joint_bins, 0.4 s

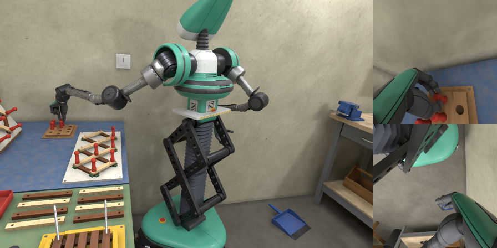R joints -55 10 0 132 0 -109 0, -55 -261 -18, -94 -18 -28, 29 -4 -95, 96, tips 15 -12 123, 21 106 124, 4 106 125, -13 107 122, -28 104 102. L joints 38 39 -7 53 48 -56 -21, 594 507 58, 1 0 -100, -100 -1 -1, 13, tips 15 -32 124, 23 -60 125, 6 -61 125, -10 -41 63, -21 -39 57. Torso joints 317. Base. Camera -808 957 557, 64 -69 -34, -71 -70 9

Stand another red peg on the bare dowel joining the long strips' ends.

128 128 128 128 128 128 128 255 128 128 128 128 128 128 128 128 128 128 128 128 128 128 128 129 134 129 143 127 114 137 0 128 127 127 128 129 128 128 129 127 128 128 125 128 127 126 128 128 128 128
